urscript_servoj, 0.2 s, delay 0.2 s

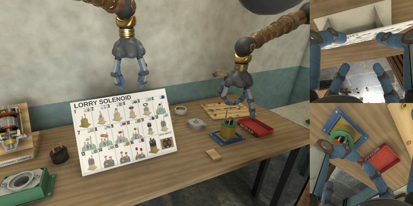R joints 35 85 -116 130 -112 74 10, 446 -71 166, 1 0 -100, -1 -100 0, 12, tips 0 -16 163, 122 0 174, 0 15 163, -122 0 174. L joints 81 98 -98 125 -88 79 -14, 518 425 328, -1 0 -100, 54 -84 0, 86, tips 0 52 179, 53 0 179, 0 -53 179, -53 0 179. Torso joints 456. Base. Camera -191 553 569, 86 -28 -43, -32 -95 -3
servoj([0.6156, 1.4894, -2.0215, 2.2768, -1.9500, 1.2877, 0.1752]) # right
rq_move(239) # right
set_thumb([0.000, -0.016, 0.163]) # right
set_index([0.122, 0.000, 0.174]) # right
set_middle([0.000, 0.015, 0.163]) # right
set_ring([-0.122, 0.000, 0.174]) # right
servoj([1.4098, 1.7105, -1.7072, 2.1800, -1.5310, 1.3807, -0.2405]) # left
rq_move(143) # left
set_thumb([0.000, 0.052, 0.179]) # left
set_index([0.053, 0.000, 0.179]) # left
set_middle([0.000, -0.053, 0.179]) # left
set_ring([-0.053, 0.000, 0.179]) # left
set_torso([0.456])
set_base([0.000, 0.000, 0.0000])

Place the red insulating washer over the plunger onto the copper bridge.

servoj([0.5083, 1.4486, -2.0162, 2.2944, -1.9695, 1.3274, 0.2777]) # right
rq_move(255) # right
set_thumb([0.000, -0.014, 0.161]) # right
set_middle([0.000, 0.011, 0.160]) # right
servoj([1.4083, 1.7118, -1.7058, 2.1819, -1.5306, 1.3813, -0.2370]) # left
set_base([0.000, 0.000, -0.0001])
